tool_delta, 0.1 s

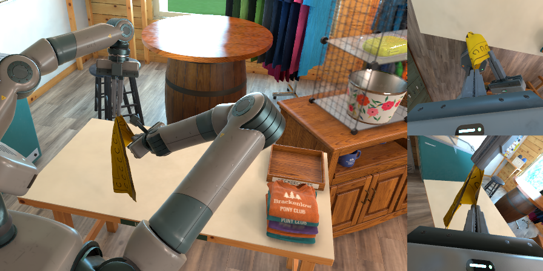R -215 721 1065, -43 49 76, 71 -34 62, 2. L -269 611 1057, -7 94 -34, 99 10 8, 2. Base. Camera 1045, 1 55 83, 100 -2 0

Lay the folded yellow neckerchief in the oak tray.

R500506496510502496498 L501498498501505513498 B500500500
